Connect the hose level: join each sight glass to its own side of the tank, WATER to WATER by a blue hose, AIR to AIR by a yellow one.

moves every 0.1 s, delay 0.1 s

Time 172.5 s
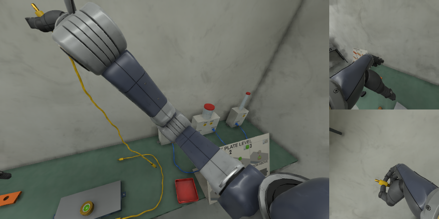C537 R431498328402497520520499598002t518533606i518557608m506545563r490543556l478542551e509567313 L371588288498587549590523463096t515512623i521394624m504394625r487393622l472396602e391609203

R506475499500507504500t501514493i503485491e494481495
R504488500t502516491i504483489
R503496500501501501500t502518490i504482487
Rt502520488i504480485
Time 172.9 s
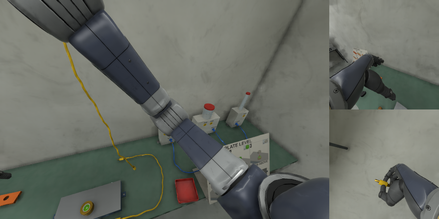C537 R433486329405491531531500595002t518534606i519557608m506545563r490543556l478542551e505557311 L371587288498587549590523463096t515512623i521394624m504394625r487393622l472396602e391609203

Rt503521488i505480485
hold
hold
R502500498
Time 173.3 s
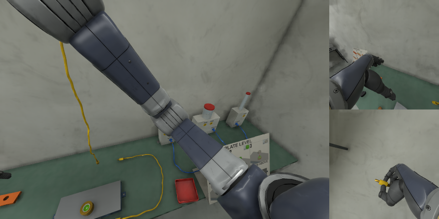C537 R433485329405491531531500595002t518534606i519557607m506545563r490543556l478542551e505557311 L371587288498587549590523463096t515512623i521394624m504394625r487393622l472396602e391609202

R502500498
R502500498
hold
hold
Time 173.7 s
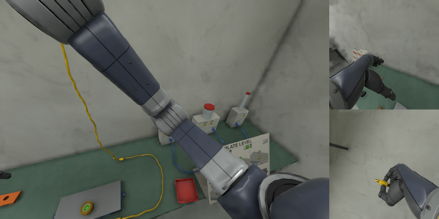C537 R433486329405491531531500595002t519534606i519557607m506545563r490543556l478542551e505557311 L371587288498587549590523463096t515512623i521394624m504394625r487393622l472396602e391609203

hold
hold
hold
hold
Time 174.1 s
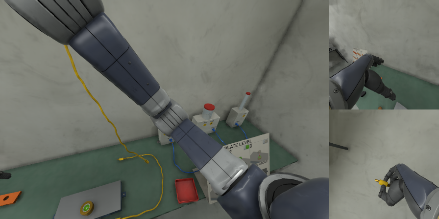C537 R433486328405491531531500595002t519534606i519557607m506545563r490543556l478542551e505557311 L371587288498587549590523463096t515512623i521394624m504394625r487393622l472396602e391609203

B500498500
B500491500
B500482500
B500472500
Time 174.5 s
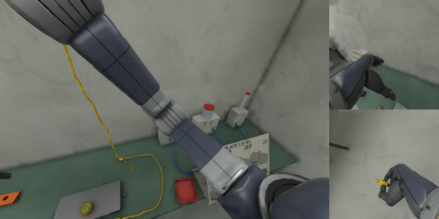C537 R433486329405491531531500595002t519534606i519557607m506545563r490543556l478542551e507557312 L371587288498587549590523463096t515512623i521394624m504394625r487393622l472396602e392609203

B500463499
Rt502517491i504483488m500500499 B500455499
Rt501512494i503486492m500501498r500501499l500501499 B500448499
Rt500508496i502490494 B500443500
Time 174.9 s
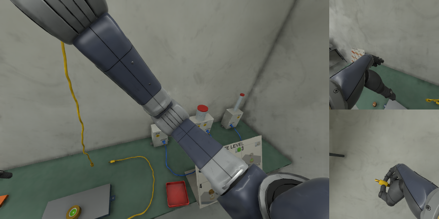C537 R434486329405491531531500595002t519534606i519557607m506545563r490543556l478542551e507558312 L372587288498587549590523463096t515512623i521394624m504394625r487393622l472396602e392609203

B500439500
Rm500499501l501499501 B499435499
B499433499
B500434499
